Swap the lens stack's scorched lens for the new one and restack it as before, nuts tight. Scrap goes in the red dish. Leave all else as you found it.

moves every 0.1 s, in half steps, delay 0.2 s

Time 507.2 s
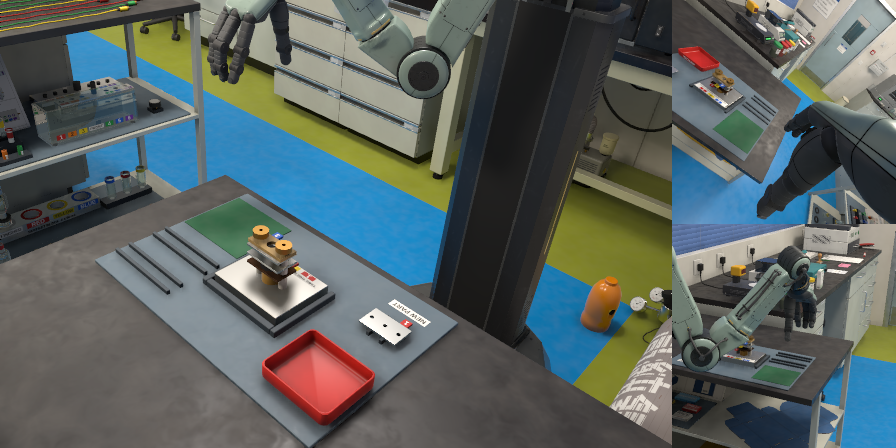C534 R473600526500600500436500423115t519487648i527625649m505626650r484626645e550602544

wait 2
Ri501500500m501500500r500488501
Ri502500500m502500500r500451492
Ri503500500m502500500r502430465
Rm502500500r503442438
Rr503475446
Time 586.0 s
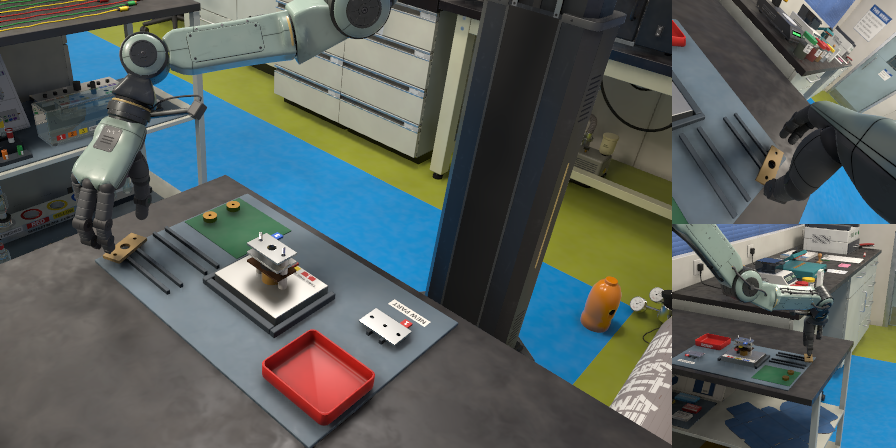C534 R427644459501600500463501407075t519509649i531604650m508604650r487549579e513566512

R578448476499456498500
R586458474499450498500
R588466473499448498500
R591472470499446498500
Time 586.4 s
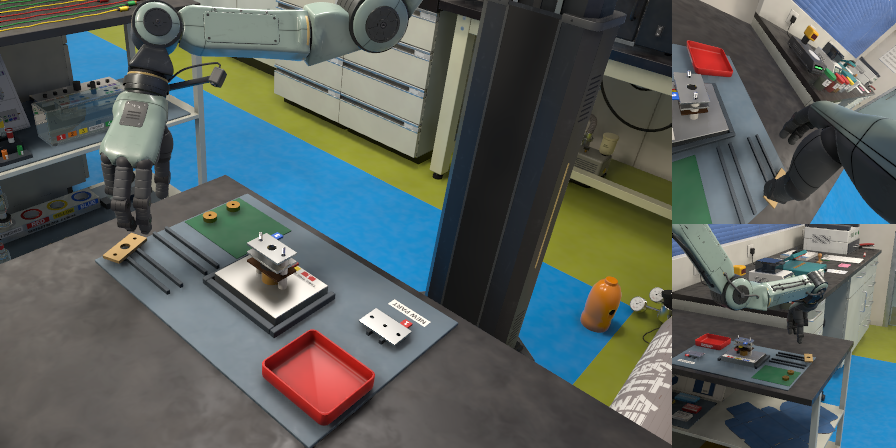C534 R439633455500600500486500401076t519509649i531604650m508604650r487549579e520571512

R594478472499446498500
R594484472501446498500
R594490472501446498500
R594496472499446496500
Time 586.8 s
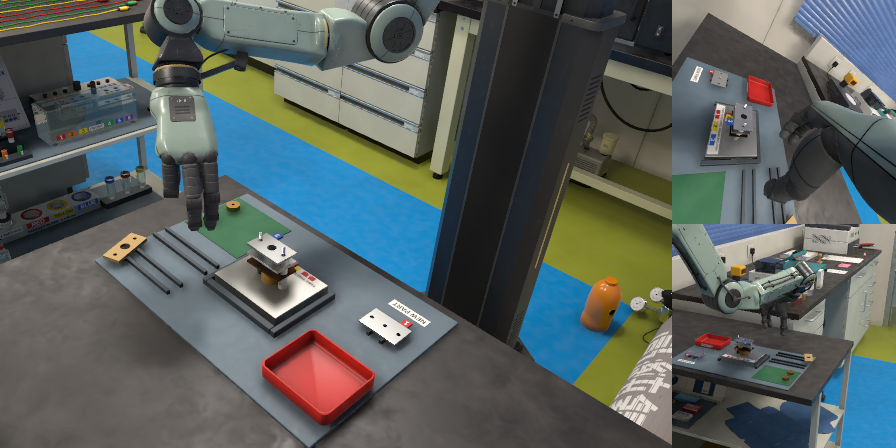C534 R462625449499600500530500405076t519509649i531604650m508604650r487549579e526574510

R590500473499448496500
R575510477501456498500
R557522482501466498500
R532532489499482498500
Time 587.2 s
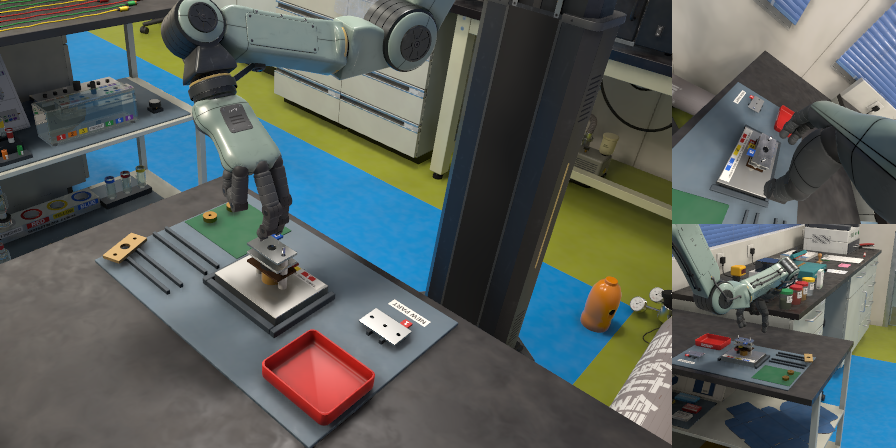C534 R481625443499600500565500424076t519509649i531604650m508604650r487549579e531576506

R510534497499494498500
R500534500
R500532500
R500526500
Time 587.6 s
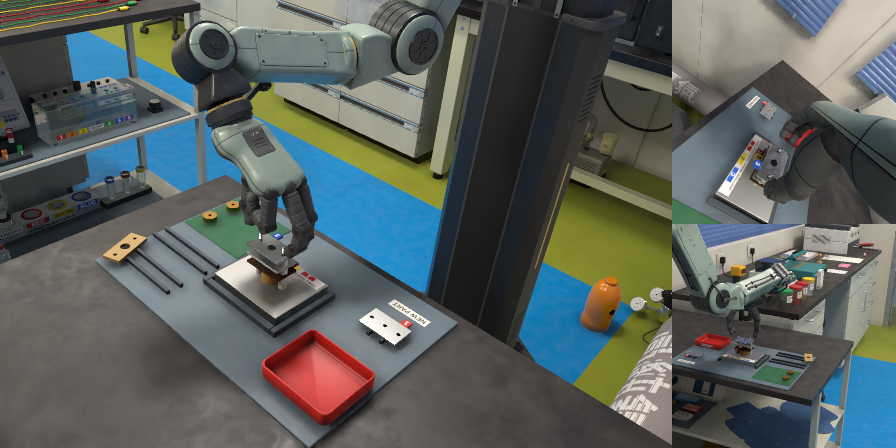C534 R487632441500600500573500432076t519509649i531604650m508604650r487549579e534576504

R500518500
R500508500
hold
hold
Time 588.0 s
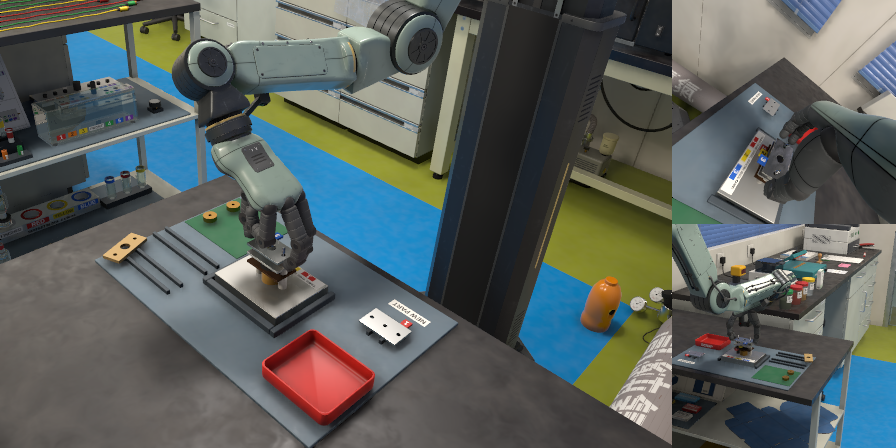C534 R487637441500600500573500432076t519509649i531604650m508604650r487549579e533576504

R500502500t500502500i500498500m500498500
R500504500t500505500i500495500m500495500
Ri500495500m500495500
Rt500505500i500495500m500495500
R500500500t500504500i500495500m500495500
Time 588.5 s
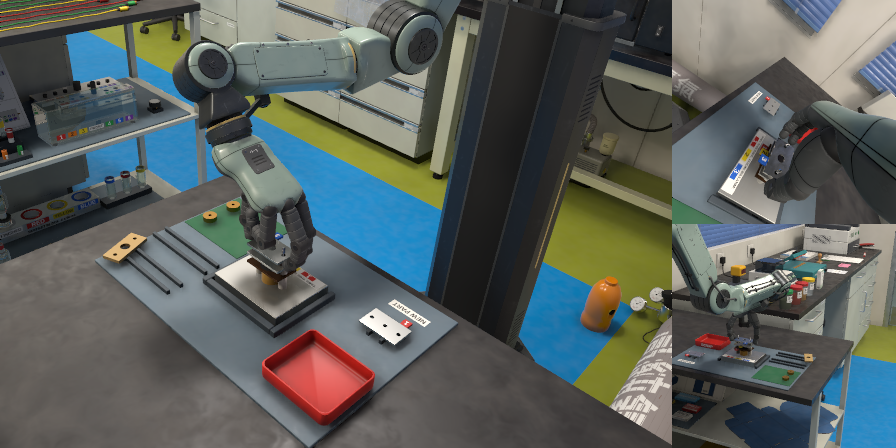C534 R487637441500600500573500432072t519510649i531601650m508602650r487549579e533576504

Rt500499500i500499500m500495500
Rt500504500i500499500m500499499
Rt501510500i499497500m500497499r500500497
Rt501515499i499494500m500495499
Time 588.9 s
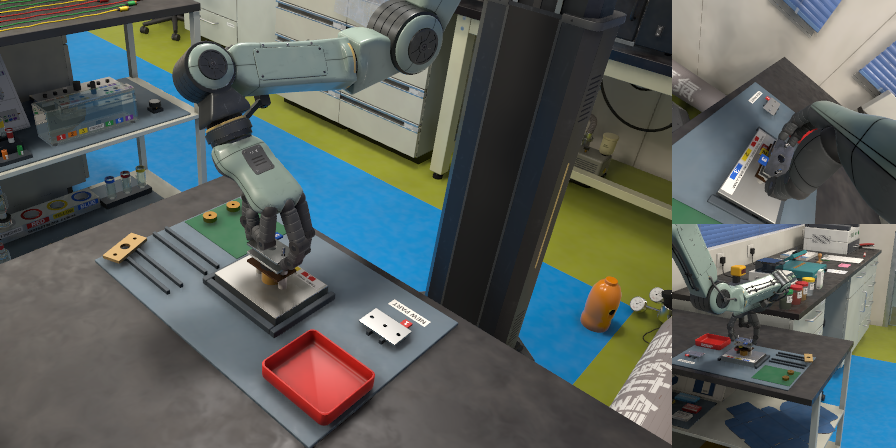C534 R487637441500600500573500432066t519512649i531597650m508597650r487549579e533576504

Rt501513499r500500496
Rt500513499i500492500m500493499r500500497
R500498500i500492499r500500497
R500492500r500500497
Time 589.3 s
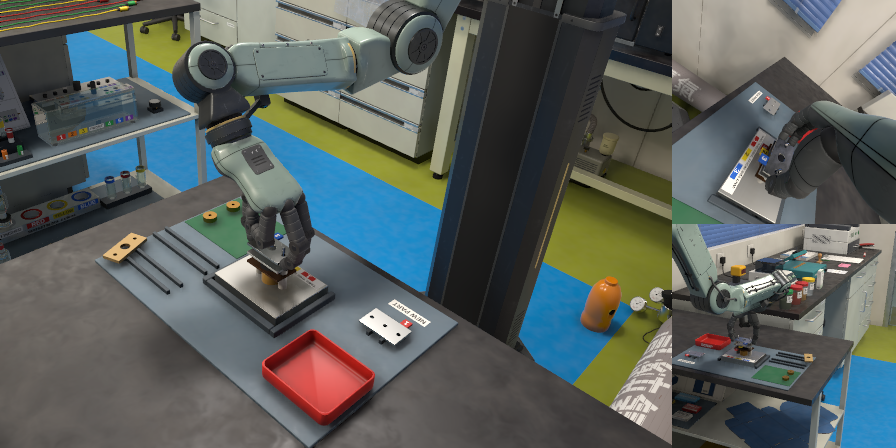C534 R487637441500600500573500432063t520515649i531597650m508597650r487549575e533576504

R500482500i499493499r500501497
R500472500r500501497
R500462500
R500458500r500501497
